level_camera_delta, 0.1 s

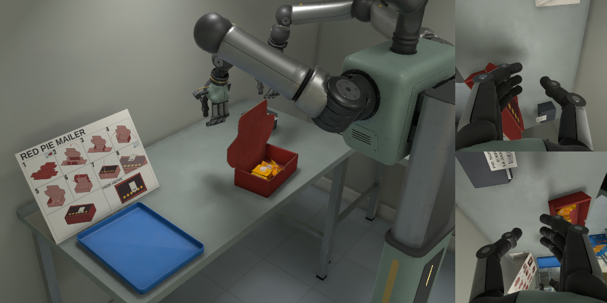R 169 807 1765, -17 97 -16, 68 0 -74, 30, tips 0 -25 145, 23 23 147, 0 23 146, -23 23 147. L -40 786 1509, -18 97 15, -59 -23 78, 31, tips 0 25 145, 23 -23 146, 0 -23 146, -23 -22 146. Base. Camera 1051, 1 52 85, 100 -2 0

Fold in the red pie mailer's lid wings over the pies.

R501500501t500499500i500500500m500500500r500500500 L501500501500500500500t500499501i500500500m500500500r500500500 B467456545
